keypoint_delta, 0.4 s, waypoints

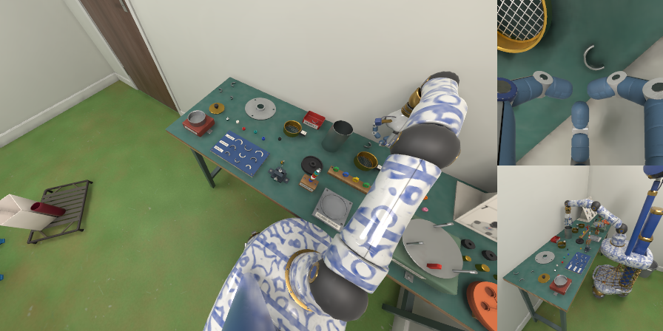R 559 560 436, 1 100 -1, 43 1 90, 17, tips 0 -17 133, 14 8 133, -14 8 133. Base. Camera 625, 0 87 49, 100 0 0

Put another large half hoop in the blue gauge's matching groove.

R494562513510498482515501490t500499500i502500500m498500500 B500500500
